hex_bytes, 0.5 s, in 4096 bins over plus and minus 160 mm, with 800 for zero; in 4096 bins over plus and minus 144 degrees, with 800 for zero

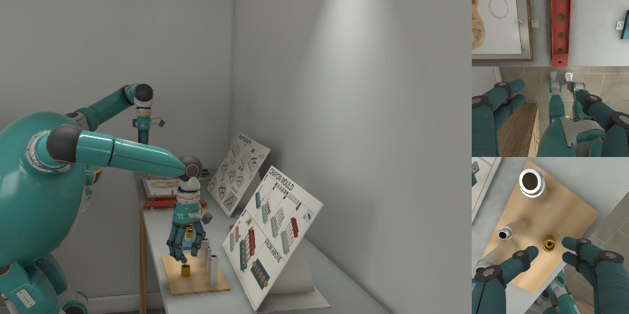R -110 499 1180, 1 100 0, -62 0 -78, 32, tips 0 -25 146, 12 24 147, -12 24 147. L -351 354 1825, 0 100 -1, 21 -1 -98, 70, tips 0 44 146, 12 -43 147, -12 -43 147. Camera 1392, 1 19 98, 100 -4 0

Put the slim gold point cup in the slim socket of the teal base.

7997CF9C8800800800BF0800800800800800800800800800800800800800800800724800800800800800800800800800
